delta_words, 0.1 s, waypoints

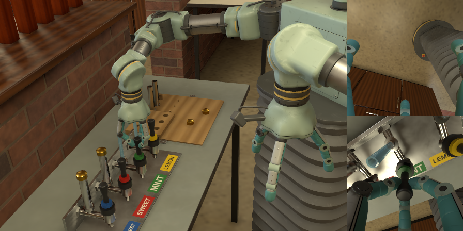R -155 700 1037, 0 100 -2, 98 0 20, 13, tips 0 -15 144, 11 8 145, -13 7 145. L 179 496 621, 0 100 0, -50 0 87, 142, tips 0 82 147, 71 -41 147, -71 -41 147. Base. Camera 849, -3 51 86, 100 6 0

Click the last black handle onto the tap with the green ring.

R down 14 tipleft 1 open 23t500532476i463475462m539477461 L left 1 B500500500
